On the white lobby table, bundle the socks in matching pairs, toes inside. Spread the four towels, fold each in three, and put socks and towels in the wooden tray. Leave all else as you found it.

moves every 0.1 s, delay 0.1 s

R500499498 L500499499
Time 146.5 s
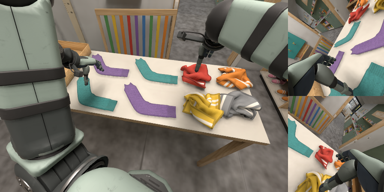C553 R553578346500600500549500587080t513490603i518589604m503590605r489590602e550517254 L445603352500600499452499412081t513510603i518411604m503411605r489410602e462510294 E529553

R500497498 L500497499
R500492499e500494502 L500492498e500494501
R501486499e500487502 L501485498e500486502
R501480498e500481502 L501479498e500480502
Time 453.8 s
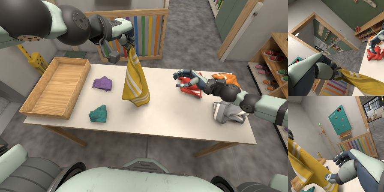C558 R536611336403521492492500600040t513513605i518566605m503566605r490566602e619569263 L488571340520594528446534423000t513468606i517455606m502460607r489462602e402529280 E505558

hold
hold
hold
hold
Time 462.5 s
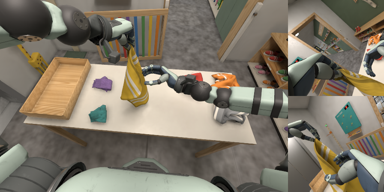C558 R501596329401509486485500599043t512511605i518568605m503567605r490568602e607567280 L488571340520594528446534423000t513468606i517455606m502460607r489462602e402529280 E505558

R488502495501492500500
R494504493501486500500
R498504494500489500500
hold
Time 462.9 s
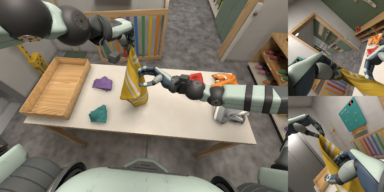C558 R496597327403509476475500597043t512511605i518568605m503567605r490568602e604568283 L488571340520594528446534423000t513468606i517455606m502460607r489462602e402529280 E505558

hold
hold
hold
hold
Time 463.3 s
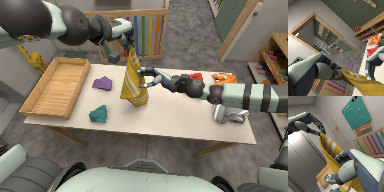C558 R496598326404509472472500596043t512511605i518568605m503567605r490568602e604568283 L488571340520594528446534423000t513468606i517455606m502460607r489462602e402529279 E505558

hold
hold
hold
hold
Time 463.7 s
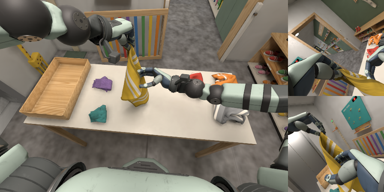C558 R496598326404509472472500596043t512511605i518568605m503567605r490568602e604568283 L488571340520594528446534423000t513468606i517455606m502460607r489462602e402529279 E505558

hold
hold
hold
hold
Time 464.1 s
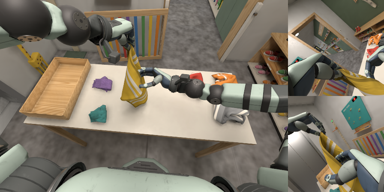C558 R496598326404509472472500596043t512511605i518568605m503567605r490568602e604568283 L488571340520594528446534423000t513468606i517455606m502460607r489462602e402529280 E505558

hold
hold
hold
hold
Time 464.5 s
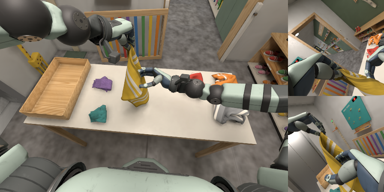C558 R496598326404509472472500596043t512511605i518568605m503567605r490568602e604568283 L488571340520594528446534423000t513468606i517455606m502460607r489462602e402529279 E505558

hold
hold
hold
hold
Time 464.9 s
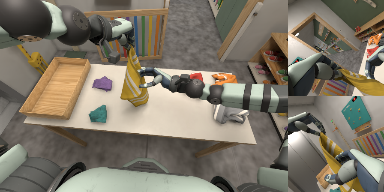C558 R496598326404509472472500596043t512511605i518568605m503567605r490568602e604568283 L488571340520594528446534423000t513468606i517455606m502460607r489462602e402529279 E505558

hold
hold
hold
hold
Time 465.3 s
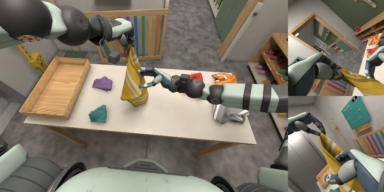C558 R496598326404509472472500596043t512511605i518568605m503567605r490568602e604568283 L488571340520594528446534423000t513468606i517455606m502460607r489462602e402529279 E505558

hold
hold
hold
R501506499500497500500
R502513499500495500500
